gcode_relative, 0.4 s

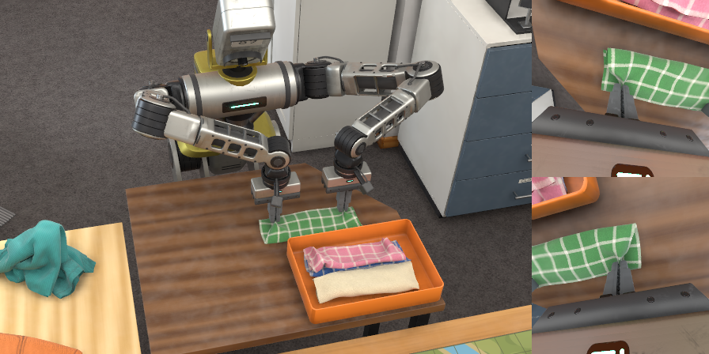R 375 7 833, 0 1 -100, -3 -100 -1, 2. L 383 184 833, 0 0 -100, -4 -100 0, 2. Base. Camera 1632 -407 2164, -71 22 -67, 28 96 2

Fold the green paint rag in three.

T1 G91 G1 X-1.3 Y0.7 Z-2.4 A0.0 B0.0 C0.0 S1.0
T2 G91 G1 X-1.3 Y0.0 Z-2.8 A0.0 B0.0 C0.0 S0.0
